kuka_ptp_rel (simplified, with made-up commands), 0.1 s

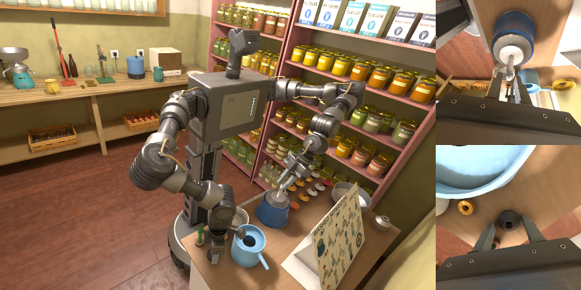R joints 90 45 -120 106 -61 -8 -91, 466 -338 886, 0 0 -100, 87 -50 0, 58. L joints 106 17 -111 109 -44 16 80, 454 5 1062, -13 -42 -90, 96 -29 0, 25. Torso joints 814. Base. Camera 817 -680 1685, -64 54 -55, 59 80 11

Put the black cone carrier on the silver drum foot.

R: PTP_REL {A1 -0.08, A2 -0.05, A3 -0.04, A4 -0.10, A5 0.07, A6 -0.04, A7 -0.05}
R: GRIP(55.4)
L: PTP_REL {A1 1.93, A2 1.42, A3 -1.21, A4 1.80, A5 0.00, A6 0.57, A7 0.19}
L: GRIP(59.5)
